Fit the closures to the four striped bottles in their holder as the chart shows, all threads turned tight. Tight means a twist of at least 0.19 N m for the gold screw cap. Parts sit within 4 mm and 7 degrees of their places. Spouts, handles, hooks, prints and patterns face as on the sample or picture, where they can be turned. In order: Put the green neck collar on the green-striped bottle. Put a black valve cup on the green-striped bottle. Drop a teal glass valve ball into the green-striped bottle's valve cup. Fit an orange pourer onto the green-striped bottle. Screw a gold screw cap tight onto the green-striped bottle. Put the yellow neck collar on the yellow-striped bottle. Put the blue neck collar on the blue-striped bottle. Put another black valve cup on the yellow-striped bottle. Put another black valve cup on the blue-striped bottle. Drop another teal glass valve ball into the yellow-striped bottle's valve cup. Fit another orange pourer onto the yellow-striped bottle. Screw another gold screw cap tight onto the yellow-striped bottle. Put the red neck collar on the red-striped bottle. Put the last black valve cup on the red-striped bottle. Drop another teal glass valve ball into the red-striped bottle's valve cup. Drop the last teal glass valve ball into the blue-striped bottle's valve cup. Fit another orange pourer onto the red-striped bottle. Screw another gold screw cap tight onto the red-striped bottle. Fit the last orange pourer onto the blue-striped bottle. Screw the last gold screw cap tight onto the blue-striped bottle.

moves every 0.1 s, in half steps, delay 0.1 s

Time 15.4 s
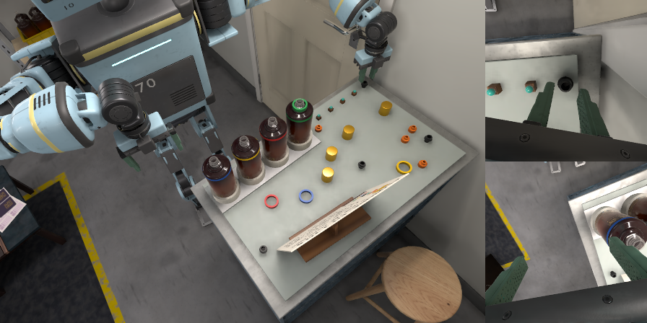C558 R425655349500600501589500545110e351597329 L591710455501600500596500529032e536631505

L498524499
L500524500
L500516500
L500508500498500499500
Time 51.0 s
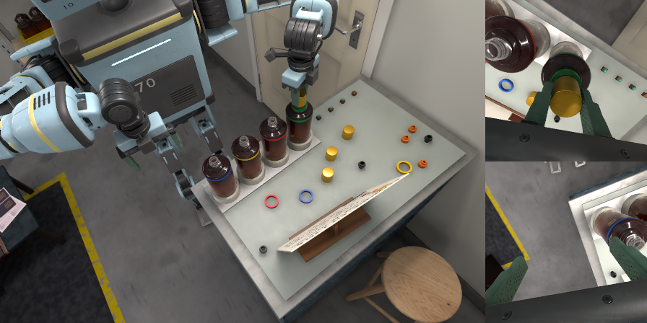C558 R425656349500600501589500545110e351597329 L522666399500600500569500572036e546622472

L501508498500614500500e500498500
L501508498500612500500e501496504
L503508499500614500500
L501508498500614500500
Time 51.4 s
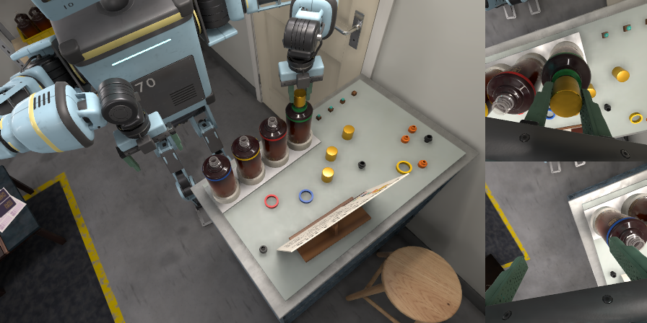C558 R425655349500600501589500545110e351597329 L522666399500600499600500497036e546622472

L501508498500614500500
L501508498500612500500
L501508498500614500500
L501508498500614500500e501498504
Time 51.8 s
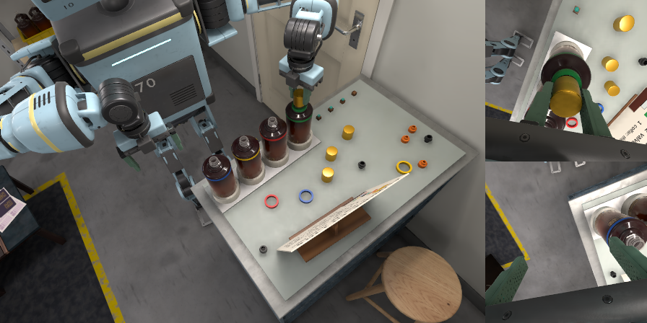C558 R425655349500600501589500545110e351597329 L522666399500600500565499424036e546623472

L500508500500612500500e499496502
L500508500500612500500e501502504
L500508500500614500500e500506500
L501508498500614500500e500502500
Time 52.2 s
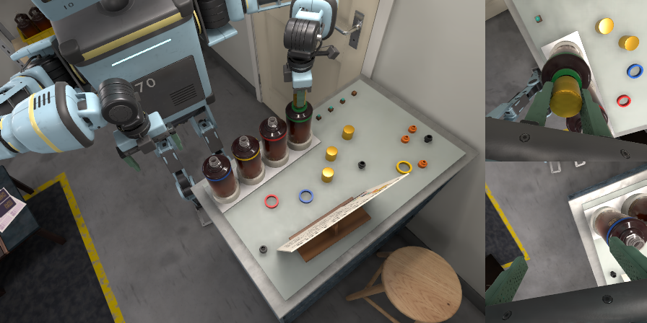C558 R425656349500600501589500545110e351597329 L522666399500600499488499401036e546623472

L501508498500614500500
L500508500500612500500
L500508500500610500500
L500508500500604500500
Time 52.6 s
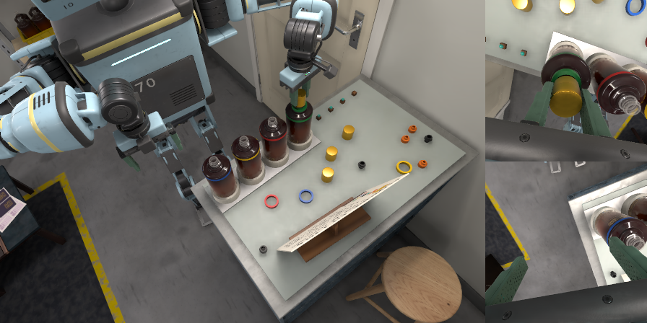C558 R425655349500600501589500545110e351597329 L522666399500600499418500443036e546623472

L500508500500590500510
L500508500500554500509
L502508501500520500500
hold
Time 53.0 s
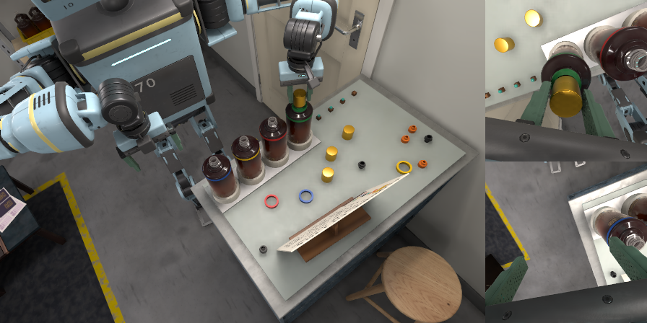C558 R425656349500600501589500545110e351597329 L521667399500600499400500500044e546624472

L500498500500492500500
L498498499500454500500e500492500
L500500500500412500500
L500500500500392500500
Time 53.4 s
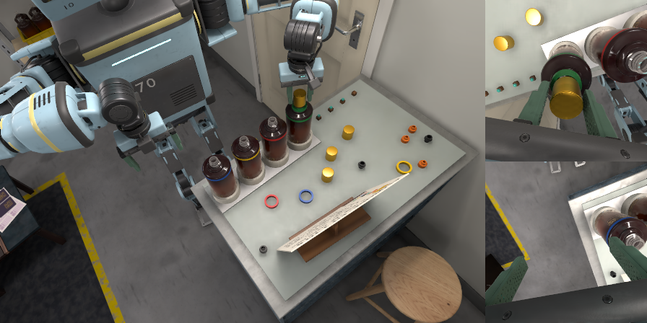C558 R425655349500600500589500545110e351597329 L522667399500600499401500488045e546624472

L500500500500388500500
L500500500500388500500
L500500500500388500500e499494502
L500500500500388500500
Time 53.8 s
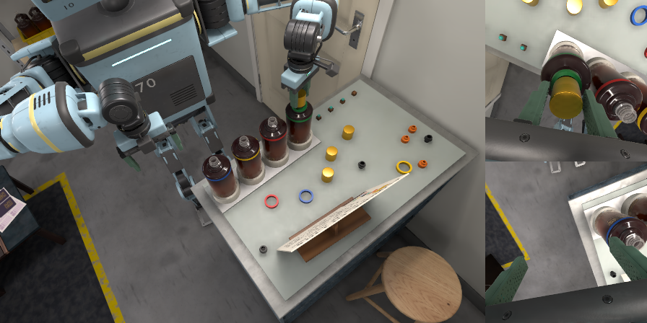C558 R425655349500600500589500545110e351597329 L522667399500600499433500426045e546624472

L501500498500386500500
L500502500500388500500
L500500500500388500500
L500500500500388500500e500494500
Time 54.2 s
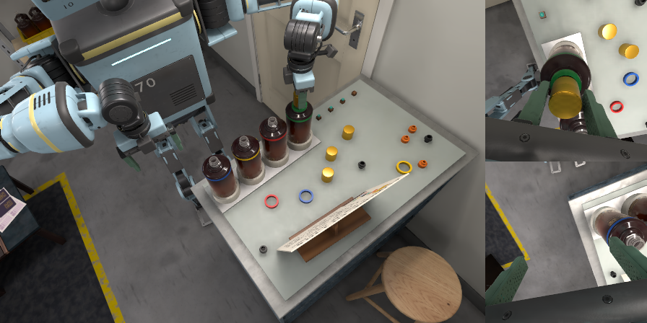C558 R425656349500600501589500545110e351597329 L522667399500600499521499402045e546623472

L500500500500388500500
L500498500500388500500
L500498500499388502500
L500500500499390502500
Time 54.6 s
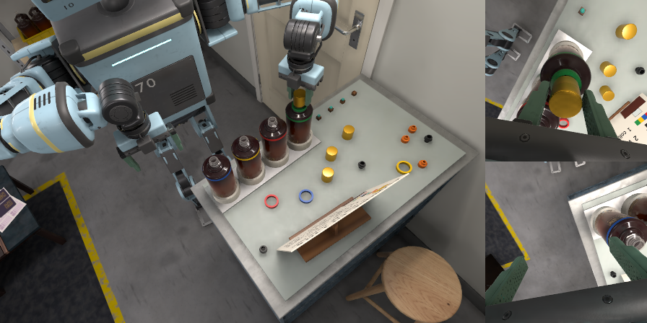C558 R425655349500600501589500545110e351597329 L522667399501600499586499450045e546623472

L500500500500388500500e500494500
L500500500502386501500
L500500500500388500500
L500500500500390500500
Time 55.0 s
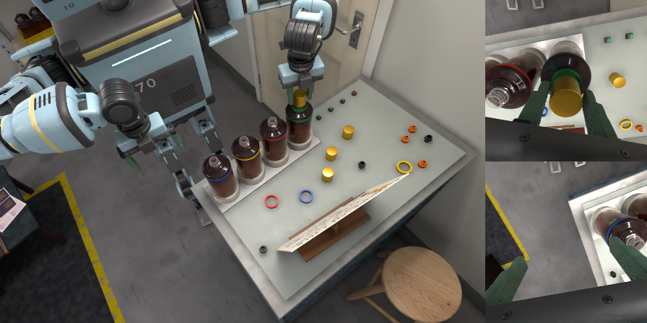C558 R426656349500600501589500545110e351597329 L522667399500600499598500520045e546622472

L500500500500388500500
L500500500500388500500e500494500
L500500500500388500500
L500498500499386502500
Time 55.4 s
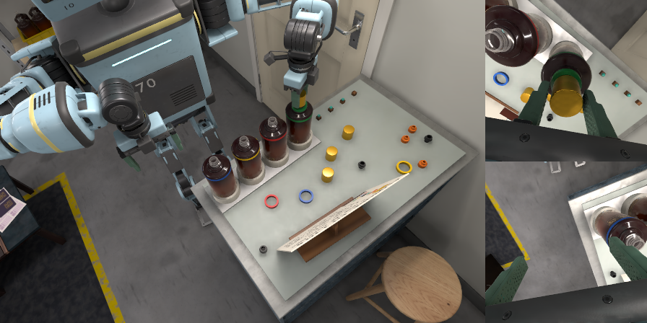C558 R425655349500600501589500545110e351597329 L522667399501600499542500591045e546622472

L500500500499388502500
L500500500500390500500
L500500500500394500500e499494502
L500500500500428500500
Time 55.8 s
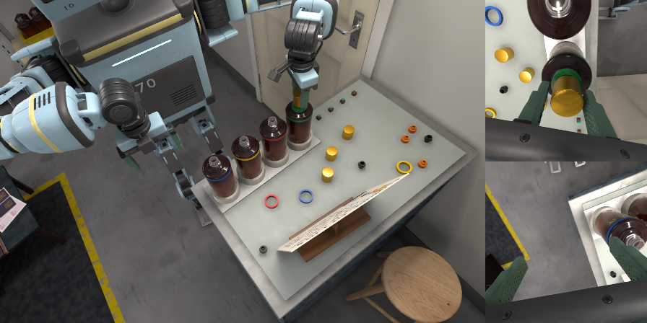C558 R425655349500600501589500545110e351597329 L522667399500600499461501592045e546622473

L500500500500464500500
hold
L500500500500498500500
hold
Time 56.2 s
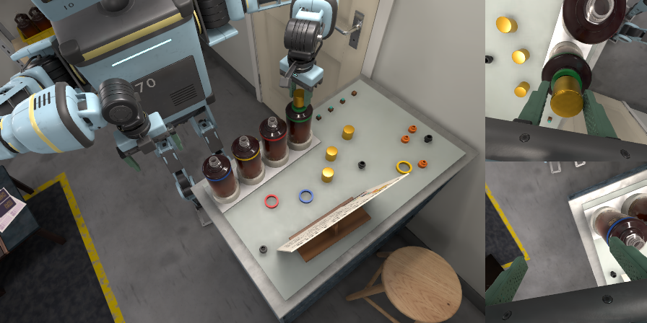C558 R425656349500600501589500545110e351597329 L522667399500600499432501573045e546621473

L500500500500500500460
L500500500500500500460
L500500500500500500462
hold
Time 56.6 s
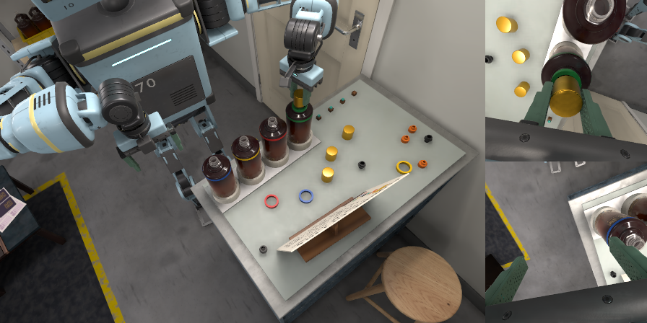C558 R425655349500600501589500545110e351597329 L522666399500600499432501573036e546621473

hold
hold
L500504500500516500500
L500506500500536500500
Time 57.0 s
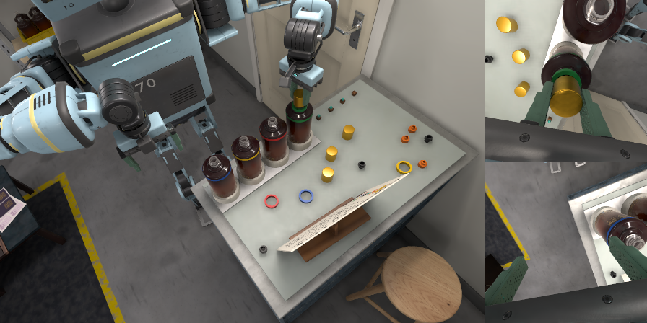C558 R425655349500600501589500545110e351597329 L522666399500600499432501573035e546621473

L500506500500568500500
L501506498502596501500
L501506498502610501500
L500506500500612500500e500500500
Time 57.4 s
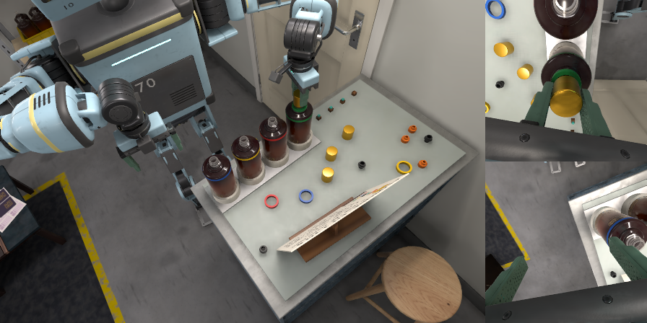C558 R425656349500600501589500545110e351597329 L522667399500600499472501596035e546622473

L502508501500614500500
L502506501500614500500
L501506498500614500500
L501506498501612498500e500498500
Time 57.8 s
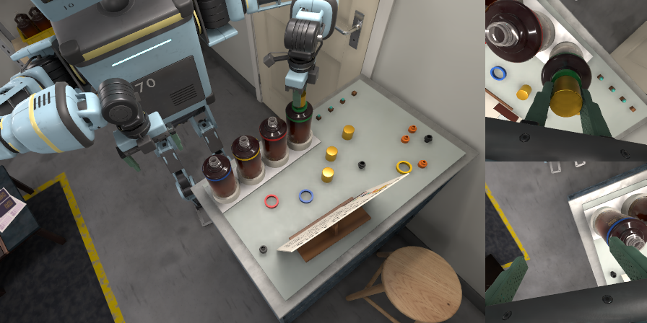C558 R425656349500600501589500545110e351597329 L522667399500600499552501585035e546622473

L501506498501612498500
L502506501500612500500
L502506501500614500500
L502506501498614499500
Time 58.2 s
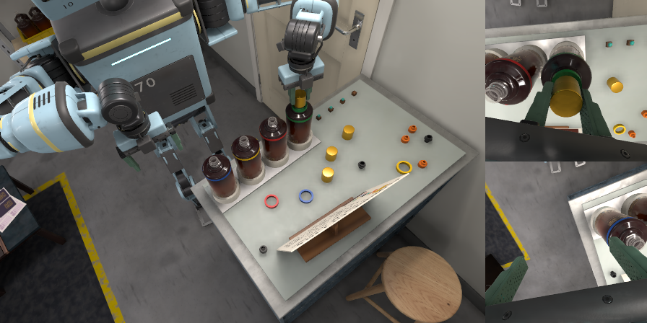C558 R425656349500600501589500545110e351597329 L522667399500600499598501519035e546622472

L502506501498614499500
L502506501498614499500e499498502
L500508500498612499500
L500508500498614499500
